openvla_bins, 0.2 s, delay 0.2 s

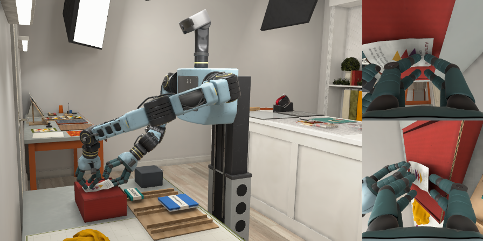R -293 240 1398, -70 67 -24, 57 73 37, 25, tips 18 -21 131, 19 21 131, -19 23 131, -19 -20 131. L -376 253 1372, -18 89 41, -90 2 -43, 5, tips 19 10 131, 19 -11 131, -19 -11 131, -19 11 131. Base. Camera 552, 1 -99 -14

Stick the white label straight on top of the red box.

129 128 129 128 128 128 58 128 128 128 128 128 128 128 125 128 128 128 128 128 128 128 128 128 128 20 129 130 128 128 128 128 128 128 128 128 128 128 128 128 128
